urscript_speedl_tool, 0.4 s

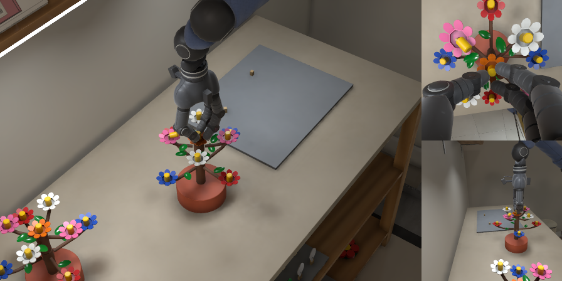R -60 1158 1182, 2 100 1, 77 -2 63, 4, tips 0 -15 177, 15 14 179, -15 10 177. Base. Camera 1390, -2 71 70, 100 3 0

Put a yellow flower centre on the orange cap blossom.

speedl(in_tool([0.000, 0.000, 0.000, 0.00, 0.00, 0.00]), a=5)
rq_move(231)
set_thumb([0.000, -0.017, 0.002])
set_index([0.000, 0.018, 0.002])
set_middle([0.000, 0.013, 0.000])
set_base([0.000, 0.000, 0.000])
